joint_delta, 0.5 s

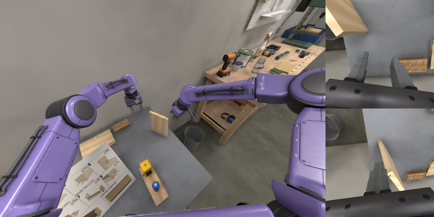R joints 124 29 43 101 -46 -52 26, 531 -108 233, 13 21 -97, -63 77 8, 0. L joints 105 -1 23 43 9 -83 54, 635 119 195, -12 -11 -99, -28 96 -8, 47. Torso joints 830. Base. Camera 129 -6 764, 67 -5 -74, -8 -100 0

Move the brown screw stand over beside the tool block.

L486533490547392585245530
